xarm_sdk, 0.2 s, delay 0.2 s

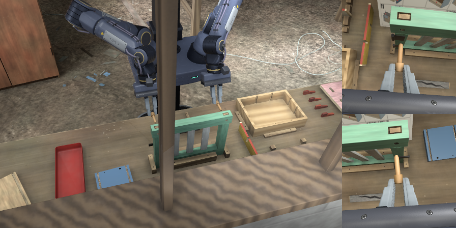R 503 -236 226, 42 0 -91, -1 -100 0, 14. L 508 33 225, 42 -1 -91, -1 -100 0, 14. Base. Camera 1387 -418 1143, -67 20 -72, 27 96 1
right.set_servo_cartesian([503.1, -236.3, 225.5, -180.0, -24.9, -0.7])
right.set_gripper_position(110)
left.set_servo_cartesian([508.2, 32.7, 224.7, 179.9, -24.7, -0.5])
left.set_gripper_position(109)
base.move(0.0, 0.0, 0.0)

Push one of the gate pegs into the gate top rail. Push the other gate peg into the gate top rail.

right.set_servo_cartesian([518.6, -236.9, 227.1, -180.0, -24.9, -0.7])
right.set_gripper_position(0)
left.set_servo_cartesian([523.9, 32.5, 225.9, 180.0, -25.0, -0.5])
left.set_gripper_position(0)
base.move(0.1, -0.1, 0.0)
